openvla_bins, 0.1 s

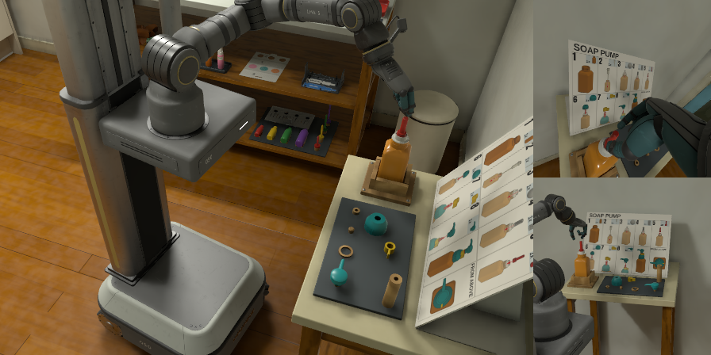R 293 -150 1053, 32 61 72, 30 66 -69, 14, tips 13 21 104, 13 58 105, 5 37 62. Base. Camera 812, 3 -74 -68

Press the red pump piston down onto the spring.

128 128 130 126 125 131 44 128 128 128 128 128 128 128 128 128 128 128 128
